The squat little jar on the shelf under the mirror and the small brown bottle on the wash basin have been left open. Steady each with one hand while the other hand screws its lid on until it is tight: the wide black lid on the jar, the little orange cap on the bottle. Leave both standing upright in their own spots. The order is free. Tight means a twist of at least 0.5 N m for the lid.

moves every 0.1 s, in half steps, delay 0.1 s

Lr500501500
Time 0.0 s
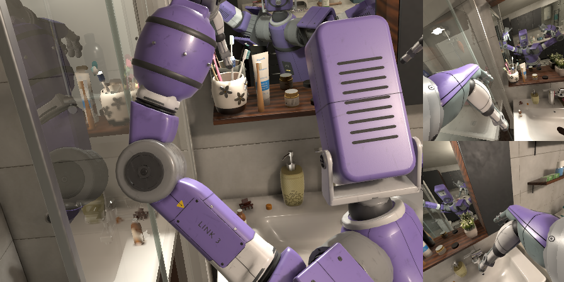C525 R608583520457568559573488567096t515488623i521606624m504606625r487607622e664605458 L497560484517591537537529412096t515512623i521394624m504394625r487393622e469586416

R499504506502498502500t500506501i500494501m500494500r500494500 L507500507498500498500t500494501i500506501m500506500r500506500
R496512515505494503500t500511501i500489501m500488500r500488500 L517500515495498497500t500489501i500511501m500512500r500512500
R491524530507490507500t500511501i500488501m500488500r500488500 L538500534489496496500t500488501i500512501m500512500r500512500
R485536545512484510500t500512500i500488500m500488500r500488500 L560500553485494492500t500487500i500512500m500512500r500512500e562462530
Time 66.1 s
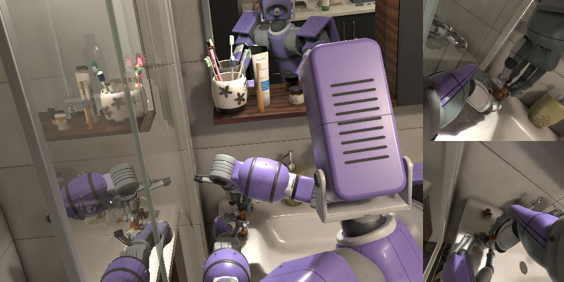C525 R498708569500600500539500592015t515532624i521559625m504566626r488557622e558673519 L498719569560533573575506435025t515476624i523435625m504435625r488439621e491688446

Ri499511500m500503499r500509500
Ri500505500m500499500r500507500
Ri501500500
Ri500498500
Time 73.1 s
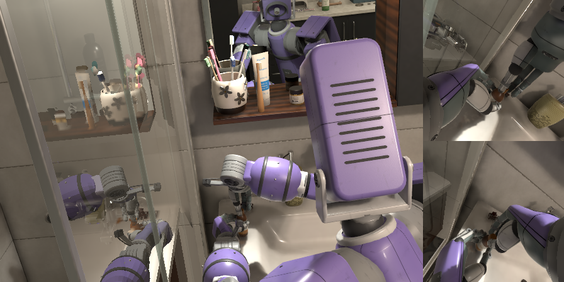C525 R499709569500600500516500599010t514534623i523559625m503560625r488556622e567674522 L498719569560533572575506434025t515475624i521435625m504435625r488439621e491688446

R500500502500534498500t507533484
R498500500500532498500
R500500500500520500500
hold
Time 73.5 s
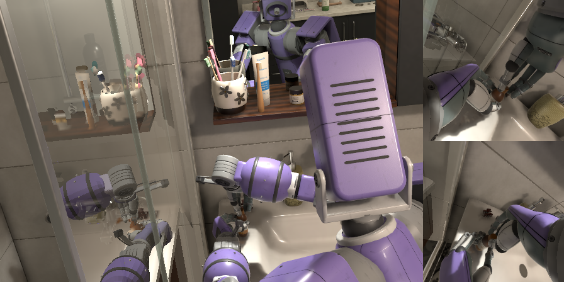C525 R499709569501600500535500594010t512535623i523558624m503561625r488556622e560673520 L499719569560533572575506434025t515475624i521435625m504435625r488439621e491688446

R500500502500502500500t510533483i497482492m502486493
hold
hold
hold
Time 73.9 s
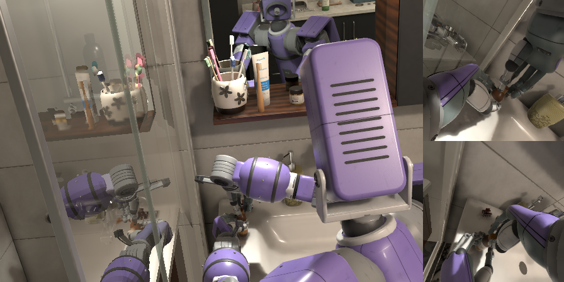C525 R499709570501600500538500592010t512535623i523559624m503561625r488556622e559673520 L498719569560533572575506434025t515475624i521435625m504435625r488439621e491688446

hold
Rt511533484
hold
R502498502
hold
R500500502
Rt511533483i497481492
Rt506518494i498490497m501493497
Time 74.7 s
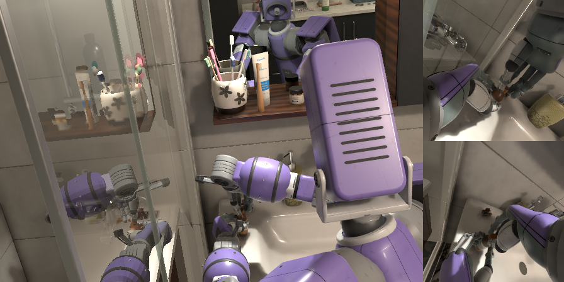C525 R499709570501600500538500592010t513535623i523559624m503560625r488556622e559673520 L498719569560533572575506434025t515475624i521435625m504435625r488439621e491688447

Rt499500500i499500500m500500501
Rt500499500i500501500m500501500r500501500
Rt500499500i500502500m500501500r500502500
Rt501500499i501502499m500502499r500503500
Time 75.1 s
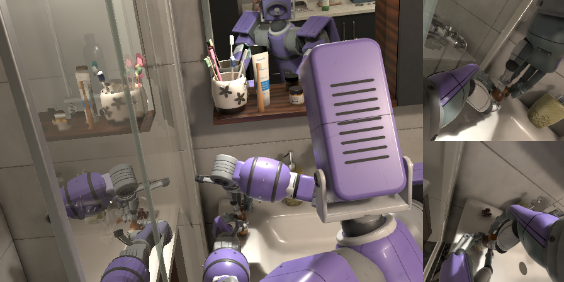C525 R499709570501600500538500592014t512532624i523560625m503562626r488556622e559672520 L498719569560533572575506434025t515475624i521435625m504435625r488439621e491688447

R500500500t501499500i500503500m500503500r500504500
Rt502496500i499507500m500504500r500509500
Rt502495500r500508500
Rt502497501i498503501m501502500
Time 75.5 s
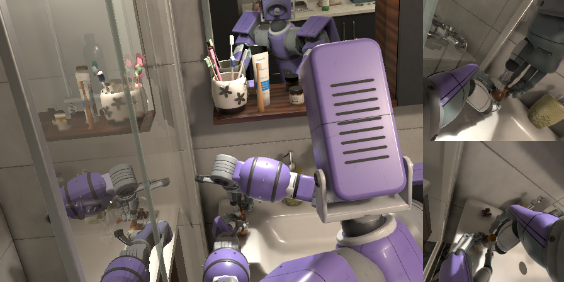C525 R499709570501600500539500592021t514529624i523565625m503565625r488563622e559672520 L498719569560533573575506435025t515475624i521435625m504435625r488439621e491688446

Ri499500501
hold
hold
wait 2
R500500500500488500500
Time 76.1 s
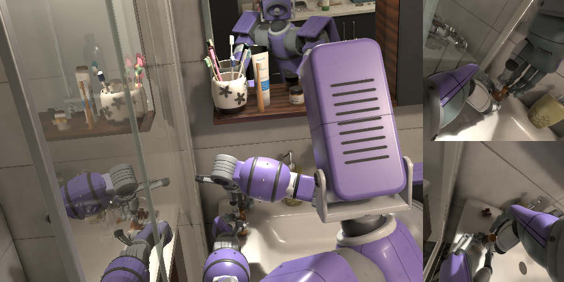C525 R499709570501600500539500592025t515527625i521566625m504567625r488567622e559672520 L498719569560533573575506435025t515475624i521435625m504435625r488439621e491688446

R500500500500466500500
R502500500500440500500
R502500500498416500500e586506526
R502500500498400500500
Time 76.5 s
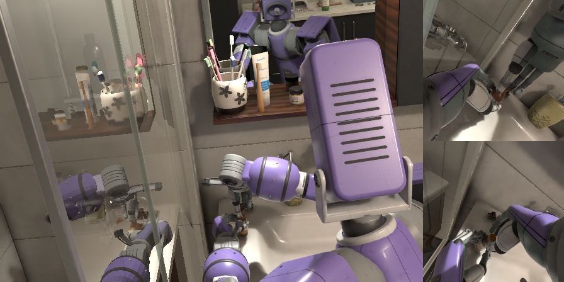C525 R499709570501600500510500600025t515527625i521566625m504567625r488567622e565674522 L498719569560533573575506435025t515475624i521435625m504435625r488439621e491688446

R502500500498394500500
R502500500498394502500
R502500500498398502500
R503498504498406502500
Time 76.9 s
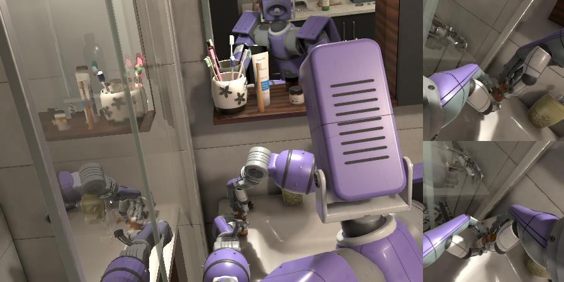C525 R499709569502600500448501585025t515527625i521566625m504567625r488567622e582674526 L498719569560533573575506435025t515475624i521435625m504435625r488439621e491688446

R501498504498422502500
R500498502498450502500
R500500500500476502500
Lt501462484r500503499
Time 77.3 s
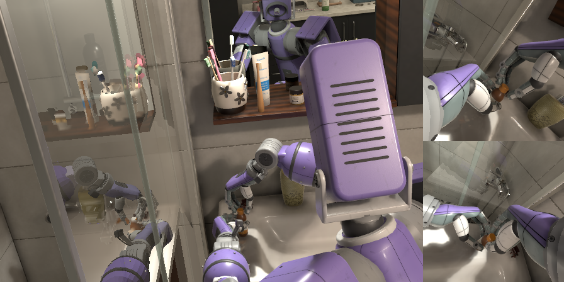C525 R500708570501600500410501543025t515527625i521566625m504567625r488567622e587672527 L498719569560533573575506435025t515475624i521435625m504435625r488439621e491688446

hold
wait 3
R498502500
hold
hold
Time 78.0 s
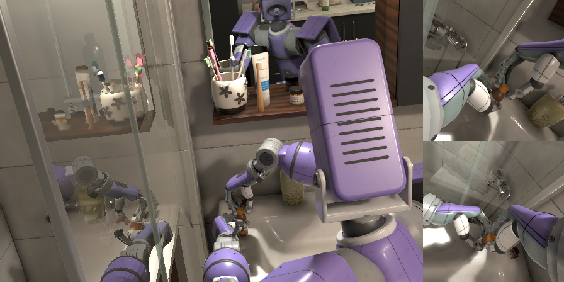C525 R500708570500600500410500543025t515527625i521566625m504567625r488567622e587672527 L498719569560533573575506435025t515475624i521435625m504435625r487439621e491688446

hold
R500500498t500506500i500495500m500495500r500494500e502492502
R499500496
Rt500506500i500494500m500494500r500494500
Rt500506500i499494500m500494500r500494499
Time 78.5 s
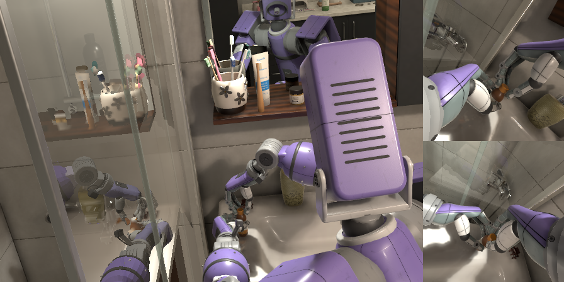C525 R499708569500600500410500543017t515531625i522563626m504563626r488562622e587671527 L498719569560533573575506435025t515475624i521435625m504435625r487439621e491687447

Rt501508498i499496499m500498499
Rt502522491i499488495m500494496
Rt504535482i499481491m500490494
R500502500498504500500t504537481i499478490m501488494
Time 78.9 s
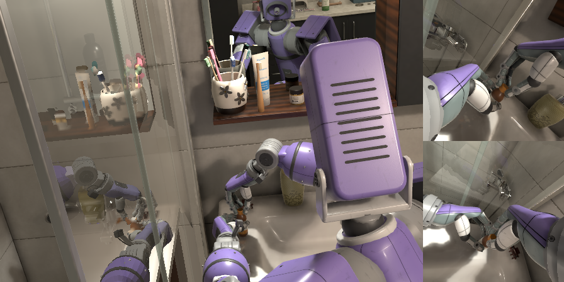C525 R499709569500600500410500543013t515534625i521561626m504562626r488557621e587671527 L498719569560533573575506435025t515475624i521435625m504435625r487439621e491687447

R500500502500524500500t503529487i499482493m501489496r500499500
R498500500500544500500t502523490i498485494m501490496
R498500500500552500500t502524490
R498500500500548500500
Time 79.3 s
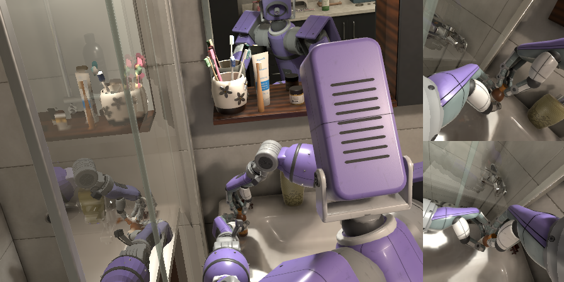C525 R499709569500600500417500556010t514536624i522559625m504562625r488556621e588672527 L498719569560533573575506435025t515475624i521434625m504435625r487439621e491687447

R500500502500530500500
Rt508529487i499485494m501488495
Rt510532484i499483493m501486494
Rt511536482i499481492m501485494
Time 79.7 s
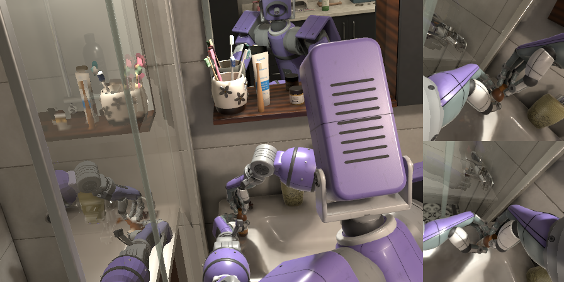C525 R499709569500600500432500573011t510535624i521559625m503563625r488556621e586673526 L499719569560533572575506434025t515475624i521434625m504435625r487439621e491687447

R500500502500502498500
R500500502500514498500t511535482
R500500502500524500500
R500500502502520500500
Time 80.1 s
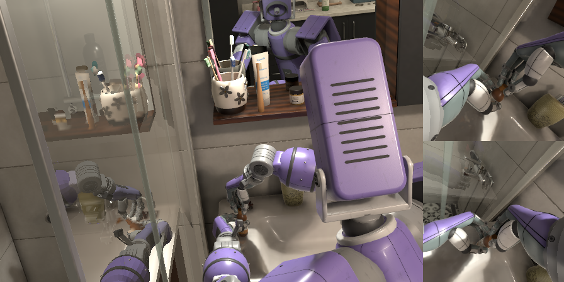C525 R499709569500600500435501576010t510535624i520558625m503563626r488556621e585673526 L499719569560533572575506434025t515475624i521434625m504435625r487439621e491687447

hold
Rt513536482i500482492m502485493
hold
R502500502500502500500
R500500502498514500500
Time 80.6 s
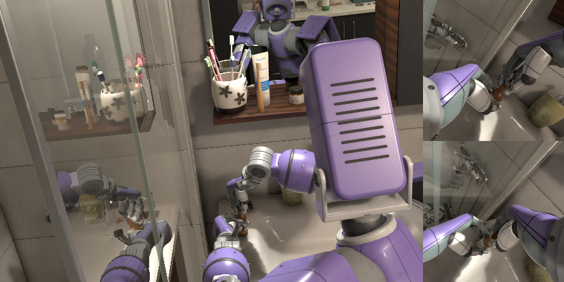C525 R499709569500600500441500581010t510535624i520558625m504563626r488556621e584674526 L499719569561533572575506434025t515475624i521434626m504435625r487439621e491687447

R500500502498524500500t514536481m500484493
R500500502500520500500
hold
hold
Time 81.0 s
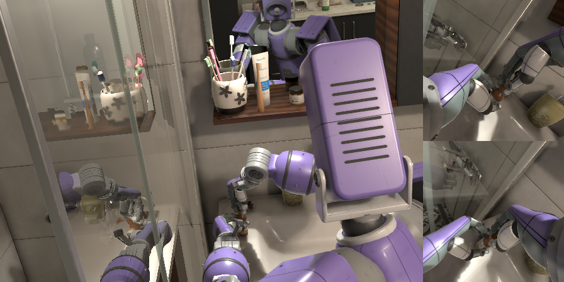C525 R499709569500600500450500587010t510535624i521558624m504563626r488556621e583674526 L499719569561533572575506434025t515475624i521434626m504435626r487439621e491687447

Rt498521488i500486493m501488495r500498500 Li500521492r500503500
Rt496516492i500485494m500492497
R500498500t495509496i499488496m500495498 Lt504461484i499519493m500510496
R498494500t494502500i497490497m500497499r500498500 Li497518494r500504499
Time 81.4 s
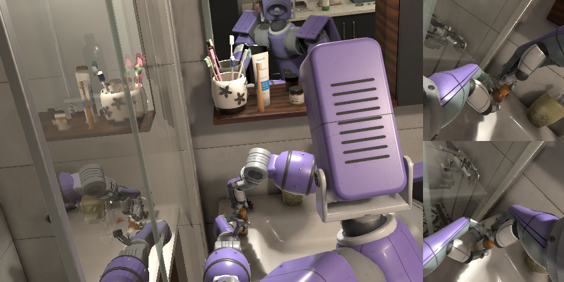C525 R499709569500600500452499588000t524552618i522556624m505556624r488555621e582674526 L499718569561533572575507434025t513476624i522437625m504435625r487438622e491687447

R498488500t494498502i499491498m500498500
R498482498t493496502i500493498m500499500
R500478498t493495502i501494498m500499500r500499500 Lt505460483i499519492
R500480498t494495502i501495499
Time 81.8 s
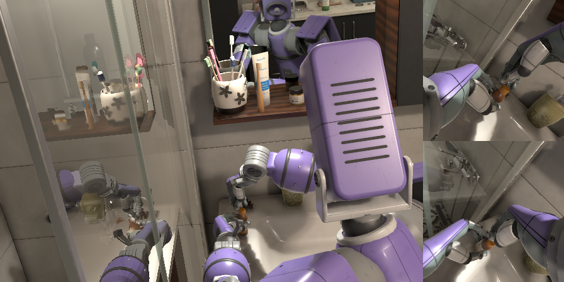C525 R499706569500600500452500588000t522549620i520558626m504556624r488553621e582673526 L499718569560533573575507434025t513476624i521436626m504435625r487438622e491687447

R500486500t496496502i500496499
R500496500500500498500t498497501i500498499m500501500
Rt498497502i500498500m500499501r500499500
Rt499500501i500497500m500497501 Lt503462484i498522492m501512495r501505499
